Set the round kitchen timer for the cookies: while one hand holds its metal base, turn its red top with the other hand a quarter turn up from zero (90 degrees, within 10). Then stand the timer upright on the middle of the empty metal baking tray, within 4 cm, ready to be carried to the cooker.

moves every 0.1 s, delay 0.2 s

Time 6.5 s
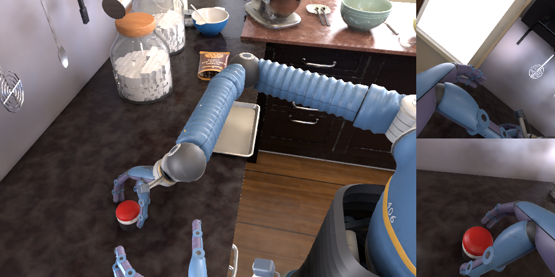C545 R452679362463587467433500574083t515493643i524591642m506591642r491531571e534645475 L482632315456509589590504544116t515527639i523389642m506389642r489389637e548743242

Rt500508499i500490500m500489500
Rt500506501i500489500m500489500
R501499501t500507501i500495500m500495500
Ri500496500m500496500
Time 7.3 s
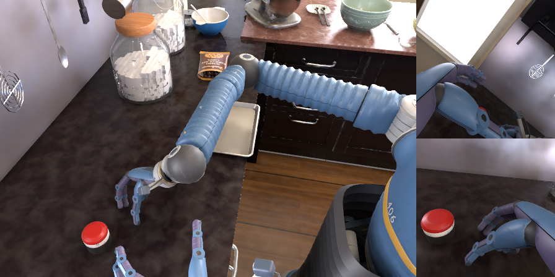C545 R452680362463587467433500574049t515508644i524572642m506572642r491531571e534646475 L482632315456509589590504544116t515527639i523389642m506389642r489389637e548743242

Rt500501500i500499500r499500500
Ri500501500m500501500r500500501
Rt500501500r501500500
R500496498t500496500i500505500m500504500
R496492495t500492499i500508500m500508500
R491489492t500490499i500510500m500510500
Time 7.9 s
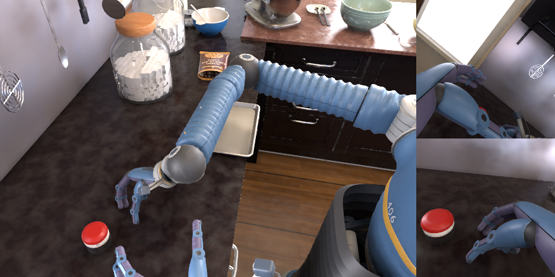C545 R452680362463587467433500574046t515511644i524572642m506572642r491531571e534646475 L482632315456509589590504544116t515527639i523389642m506389642r489389637e548743242

R488489489499500500500t500489498i500510500m500511500
R486490487499500501500t500489498i500510500m500510500e492497484
R485491486t500489499i500511500m500511500e491497481
R485493485499500501500t500491501i500509500m500509500e491498481
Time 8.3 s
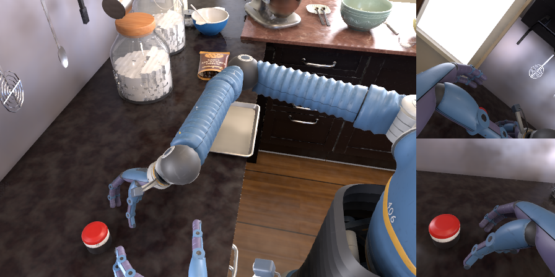C545 R448677358464587467433500574068t515500643i524583642m506583642r492531570e532645471 L482632315456509589590504544116t515527639i523389642m506389642r489389637e548743242

R485496485499500501500t500495500m500505500
R485499486499500501500t500498501i500501500m500501500
R484502486
R487505488t500503499i500497500m500497500
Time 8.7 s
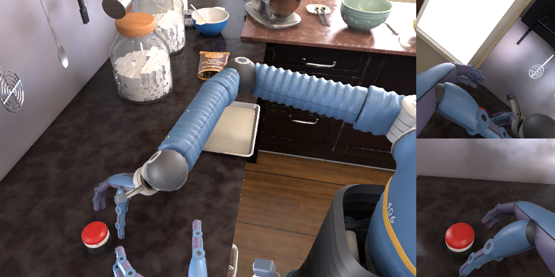C545 R442675352463586466433500574091t515489643i524595642m507595642r492531570e529643464 L482632315456509589590504544116t515527639i523389642m506389642r489389637e548744242

R491507491500500501500t500503501i500499500m500499500
R495506495t500508500i500497500m500497499r500500498
R498506498t500502498m500497500r499500500
R500504500t500503498i500495500m500494500r500500501e499503497
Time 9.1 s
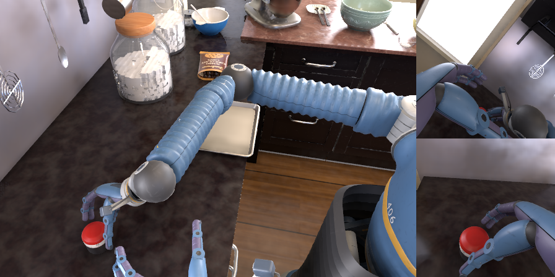C545 R436678346462586466433500574087t515490643i524593642m507593642r492531570e526645458 L482632315456509589590504544116t515527639i523389642m506389642r489389637e547743242

Rt500506500i500492500m500492501r500500501e500501499
Rt500509501i500490500m500490500
Rt500510501i500489500m500490500
Rt500510501i500490500m500494500
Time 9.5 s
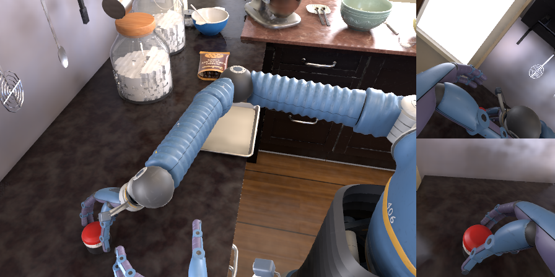C545 R435680346462586466433500574076t515496642i524587642m507586642r491531571e526646457 L482632315456509589590504544116t515527639i523389642m506389642r489389637e548743242

Rt500501500i500499499m500499499
Rt500506501i499497499m500496498r500500498 Lr500502500
Rt500511502i499494499m500493498r500500496 Lr499525500
Rt500513502i499493499 Lr500561483
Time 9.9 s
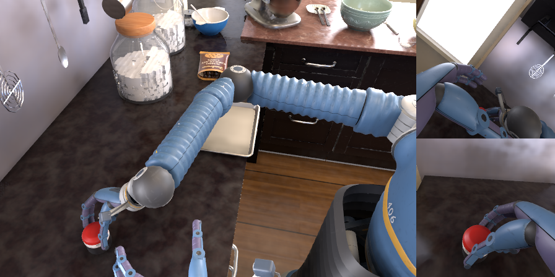C545 R435680346462586466433500574064t515502643i524581642m507581642r491531570e526646457 L482632315456509589590504544116t515527639i523389642m506389642r489389637e548743242

Rt500513503i499492499m500492499r500500496 Li501500500r501570452
Rr500501496 Lr502547438
Rt501513502 Lr502517455
Rr500501497
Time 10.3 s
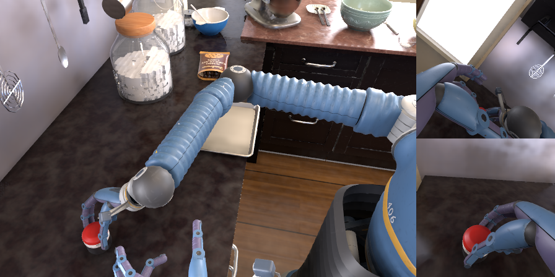C545 R435680346462586466433500574062t515504644i524581642m507581642r491531565e526646457 L482632315456509589590504544116t515527639i524389642m506389642r490461602e548743242

Rr500501497 Lr501500495
R502497501t501514502i499491499m500492498r500501497 L501499501t500498501i500502500m500502500
R505487501500498500500r500501497 L500502504500501500500t500495502i500505500m500505500r500500499
R509476502500494500500r500501498 L499507507501502500500t500492502i500508500m500508500
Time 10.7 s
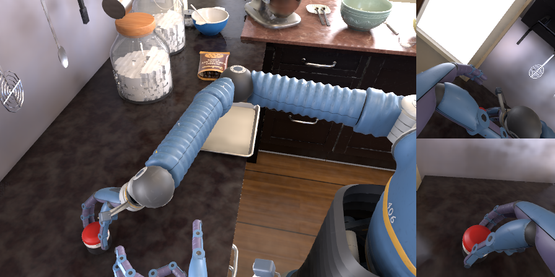C545 R435680346462586466433500574062t515504644i524581642m507581642r491533561e526646457 L482632315456509589590504544116t515527639i524389642m506389642r492468571e548743242

R517469503500486500500r500502498e508489519 L500513511501503500500t500491502i500510500m500510500
R526468504500478500500e513491530 L501518513502504500500i500510500m500511500
R532471504499474500500e516496535 L502520513502505500500t500495500i500505500m500505500
R534477504499473500500e516500533 L504521512502505500500t500496500i500503500m500503500
